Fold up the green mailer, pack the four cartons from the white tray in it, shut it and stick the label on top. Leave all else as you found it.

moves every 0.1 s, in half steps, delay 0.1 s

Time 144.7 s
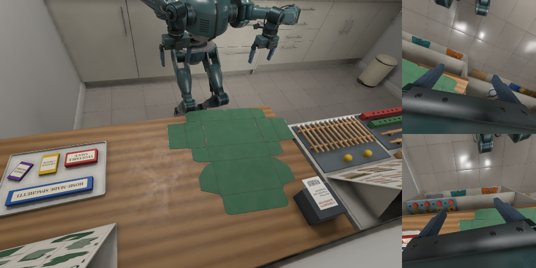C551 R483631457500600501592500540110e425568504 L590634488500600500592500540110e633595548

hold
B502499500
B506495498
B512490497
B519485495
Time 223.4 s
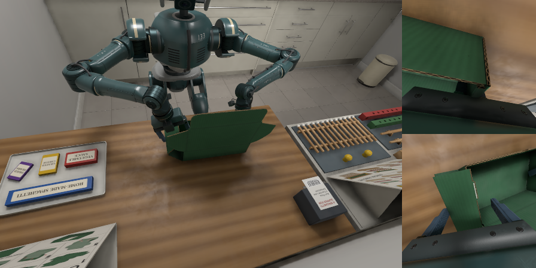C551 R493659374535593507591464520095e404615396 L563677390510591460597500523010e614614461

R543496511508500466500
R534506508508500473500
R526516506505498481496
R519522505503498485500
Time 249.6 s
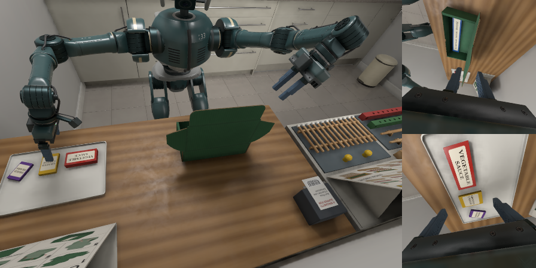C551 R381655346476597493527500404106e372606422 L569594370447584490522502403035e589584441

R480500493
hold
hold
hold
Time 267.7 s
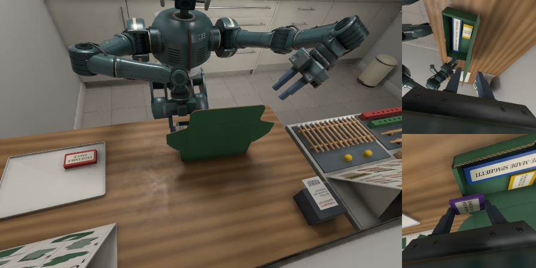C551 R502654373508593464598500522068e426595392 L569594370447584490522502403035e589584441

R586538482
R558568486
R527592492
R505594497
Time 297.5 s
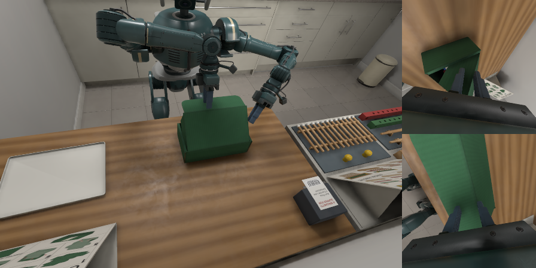C551 R519633392506597475521474406038e441572401 L568647389463578449511449415013e622620483

R502508495500500500505 L526502497541426516500
R501506497 L523508492539426517500e490484457
R500504500500500500503 L518514488540426519500
R499502503 L510516485542426518500
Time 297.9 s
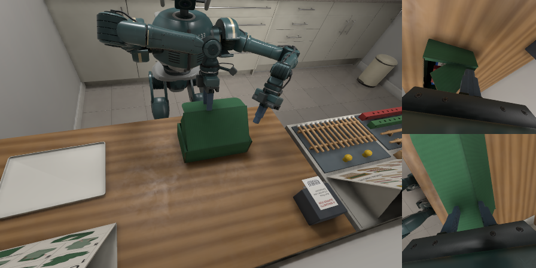C551 R519635392506597475521474406046e442573401 L573648388478588458561479423000e619617474

R499502503500500500503 L502518483541426516500
R499504503 L495520482541426516500
R501504502500500500504 L490520483539428517500
R501504502 L485518485539426517500
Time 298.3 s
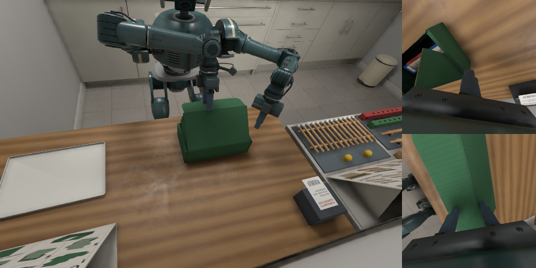C551 R519635392506597475521474406052e442573401 L573652384484596478593507465000e614617461

R501504502 L477516488538428515500
R500506500 L465518487532442512500
R501508497500500500503 L457520489522460511500e473500465
R500510496 L469526494510478506500
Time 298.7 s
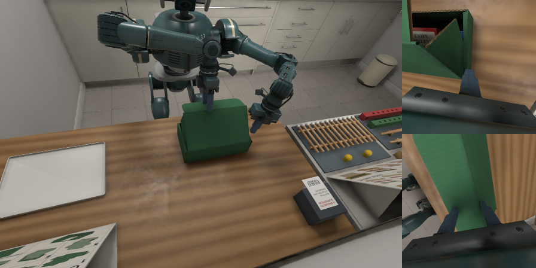C551 R519636392506597475521474406055e442573400 L568656382481598495597519514000e607617451

R502510495499500498504 L486530499
R502518487 L496532500
R505524481 L499522498
R505530476 L500524500503502501500
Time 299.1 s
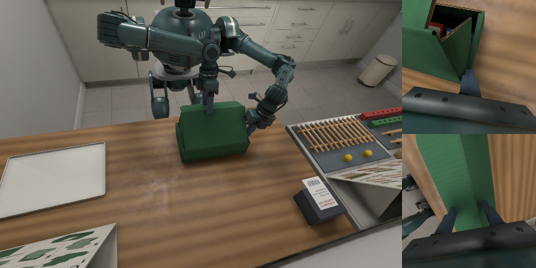C551 R519638391506597475521474406060e442574399 L565659381480598495596521521000e607618451

R506530474
R504532479496500500500
R503536489488500500500
R501538497483500498500
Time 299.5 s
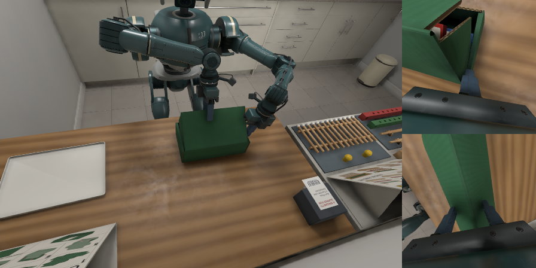C551 R520644387506596473521472406060e444577398 L565659381479598496596521520000e607618451

R499536498481500495500
R499532498484500495500
R501528497485502497500
R501528497487502498500
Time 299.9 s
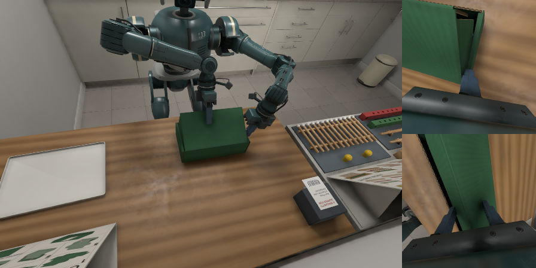C551 R520651388509592462520461410061e445576398 L565659381479598496596521520000e607618451

R501526497492500498511
R501520502508500502500
R499508507524500507516 L502518499502500499530
R497502511532500508500 L516486496
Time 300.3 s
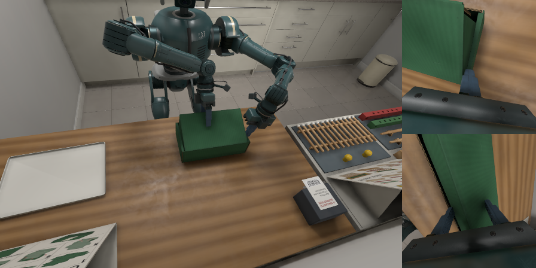C551 R520654389508592461520461410077e446578397 L565659381479598496596521520000e607618451

R496502514531500506514 L535452492501504497500
R496506518528500505500 L549434477493522488500
R495510519524500505508 L561448466485538474500
R495520519521500504500 L568470453481550465500
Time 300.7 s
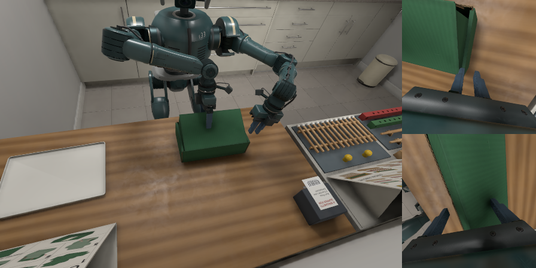C551 R519654392505598481521480404100e444582395 L573650378485599495598515510030e606612449

R497526515516500505500 L569480448478556460500
R498532513514500504500 L568484446475558459500
R498534508511500503500 L571486447475558459500
R498530505508500502500 L571486447476558461500e509488511
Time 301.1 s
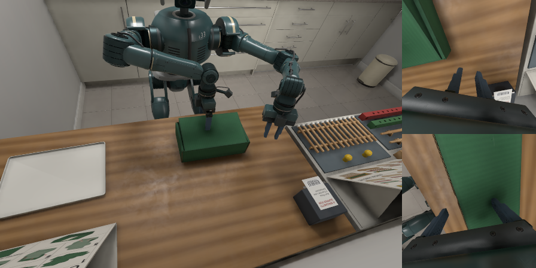C551 R519659394502600490521490403100e445586394 L587646367508597479594486470030e605609449

R500520504e503508501 L571486447477558458500e511490516
R499510503 L569484448475558459500
R499506503 L571484447475558459500
L571488447476558461500
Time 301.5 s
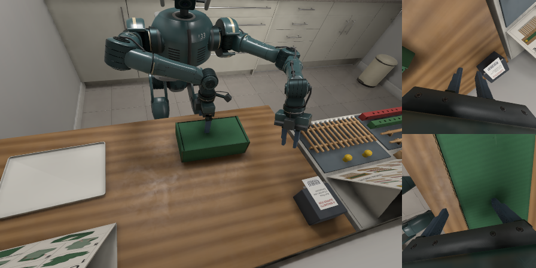C551 R519662395502600492521492403100e445587394 L602642356521587456565454440030e608608452

L568492446476556461500
L564512446480548468500
L554536449485534477500
L535554460490518487500
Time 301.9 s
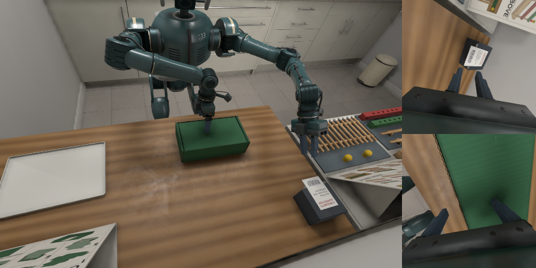C551 R519662395502600492521492403100e445587394 L616643344521573436525432431030e609613454

L517560472
L506542485
hold
hold
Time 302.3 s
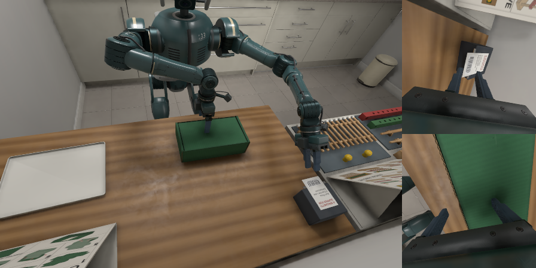C551 R519662395502600492521492403100e445587394 L620653339521571432519429432030e607617451

L500500500500500500500
hold
R499500503 L499504498
R495476496505498493500 L502518495
R492450486508498486460 L505534488500502500500
R488442466508498482460 L507536480
